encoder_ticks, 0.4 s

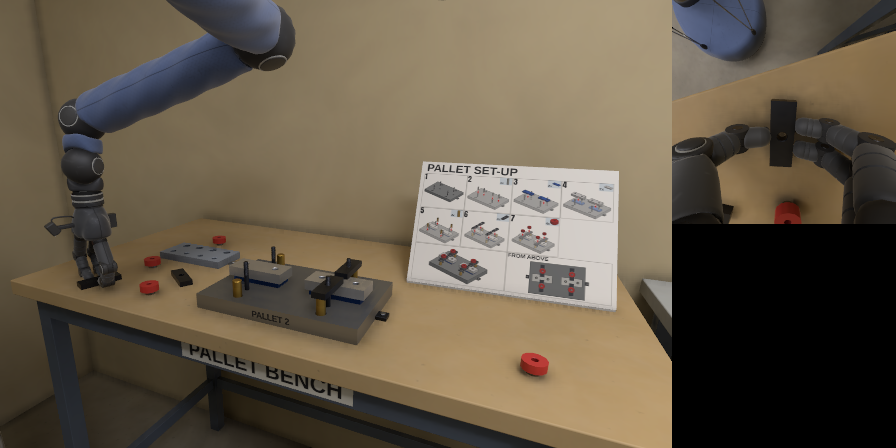R joints 81 12 -111 101 -69 -13 125, 618 74 862, 0 0 -100, 60 80 0, 26, tips 0 -27 158, 15 21 159, -15 22 159. Torso joints 871. Base. Camera -187 -543 1239, 96 10 -26, 10 -99 1
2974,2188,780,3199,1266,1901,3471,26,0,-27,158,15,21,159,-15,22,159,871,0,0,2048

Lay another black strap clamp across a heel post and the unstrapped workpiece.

2973,2188,779,3199,1266,1901,3471,8,0,-11,152,15,10,155,-15,10,155,871,0,0,2048
